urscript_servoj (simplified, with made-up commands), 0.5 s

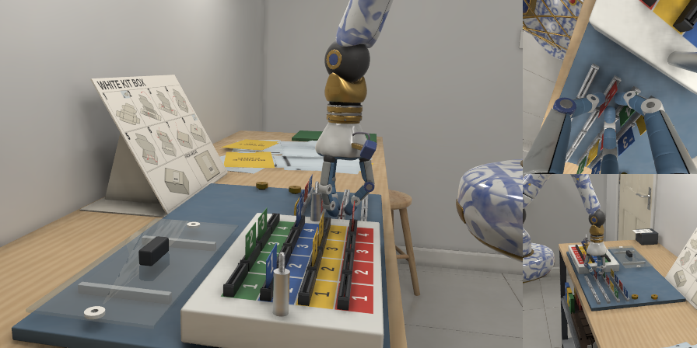R joints -10 32 -21 128 29 24 -35, 412 -48 55, 0 1 -100, 100 0 0, 15, tips 0 -16 146, 14 8 147, -13 7 147. Torso joints 522. Base. Camera 360 818 298, 21 -95 -21, -97 -22 2
servoj([-0.1724, 0.5606, -0.3602, 2.2322, 0.5087, 0.4265, -0.6111])
rq_move(228)
set_thumb([0.000, -0.016, 0.146])
set_index([0.014, 0.008, 0.147])
set_middle([-0.013, 0.007, 0.147])
set_torso([0.522])
set_base([0.000, 0.000, 0.0000])

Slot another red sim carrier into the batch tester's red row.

servoj([-0.1715, 0.5562, -0.3595, 2.2376, 0.5090, 0.4238, -0.6123])
rq_move(255)
set_thumb([0.000, -0.007, 0.147])
set_index([0.005, 0.004, 0.147])
set_middle([-0.004, 0.002, 0.147])
set_base([0.000, 0.000, 0.0001])
